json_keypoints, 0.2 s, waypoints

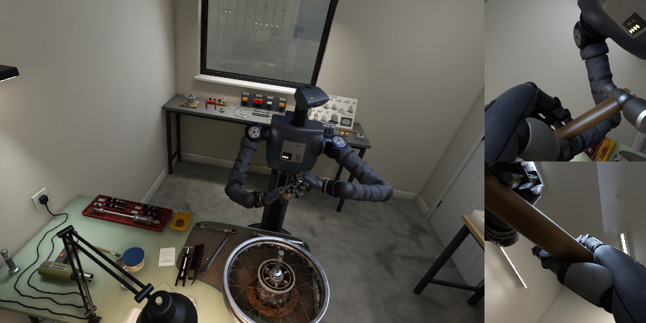R 581 13 458, 48 87 -11, -20 23 95, 57, tips 77 67 98, 26 136 104, 4 143 112, -16 131 109, -35 112 97. L 404 16 419, -14 -64 -76, 53 60 -60, 12, tips 15 -32 124, 21 -59 126, 4 -59 124, -12 -59 121, -27 -58 108. Base. Camera 1421 -164 1157, -84 -7 -54, -15 98 11
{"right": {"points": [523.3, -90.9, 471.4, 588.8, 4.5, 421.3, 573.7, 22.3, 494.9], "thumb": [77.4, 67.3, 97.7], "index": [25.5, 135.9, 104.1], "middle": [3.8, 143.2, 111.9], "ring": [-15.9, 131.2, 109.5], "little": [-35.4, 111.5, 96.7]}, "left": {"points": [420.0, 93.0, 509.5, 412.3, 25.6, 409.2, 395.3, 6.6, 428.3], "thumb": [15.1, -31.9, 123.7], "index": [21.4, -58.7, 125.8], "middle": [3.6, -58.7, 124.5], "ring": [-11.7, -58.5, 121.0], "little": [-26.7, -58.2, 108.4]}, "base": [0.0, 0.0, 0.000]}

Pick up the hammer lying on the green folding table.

{"right": {"points": [522.2, -91.5, 474.1, 584.2, 7.5, 437.0, 574.9, 18.7, 484.1], "thumb": [62.4, 101.3, 72.7], "index": [26.4, 142.6, 98.4], "middle": [4.8, 151.6, 103.6], "ring": [-16.9, 140.2, 102.5], "little": [-38.8, 120.3, 87.6]}, "left": {"points": [421.7, 92.8, 508.7, 409.6, 22.9, 411.3, 399.0, 10.7, 423.6], "thumb": [18.1, -74.9, 99.7], "index": [19.3, -29.9, 110.8], "middle": [4.1, -52.1, 121.5], "ring": [-11.6, -54.2, 119.4], "little": [-26.6, -51.6, 106.8]}, "base": [0.0, 0.0, -0.001]}
